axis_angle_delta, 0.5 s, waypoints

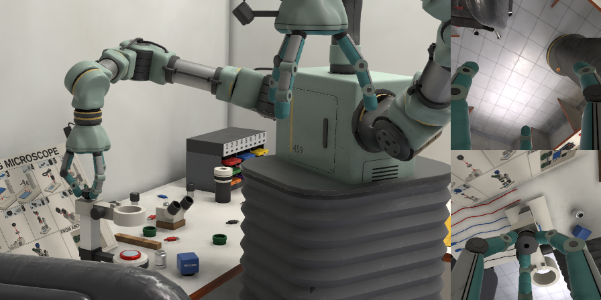R 501 -269 220, 1 0 -100, -94 35 -1, 28, tips 0 -22 147, 20 12 146, -18 9 146. L 427 421 505, -1 0 -100, 0 -100 0, 142, tips 0 82 147, 71 -41 147, -71 -41 147. Base. Camera 998 1191 638, -49 -85 -21, -87 50 2

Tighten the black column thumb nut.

right position: -0.3 0.0 0.2; rotation: 0.01 0.00 -1.00 67.5; gripper: 1.3; thumb: 0.0 1.7 -0.8; index: -1.8 -1.2 -1.0; middle: 2.0 -0.7 -1.0
left position: -0.1 -0.1 0.1; rotation: 0.93 -0.34 0.15 0.1
base: 0.0 0.0 0.0
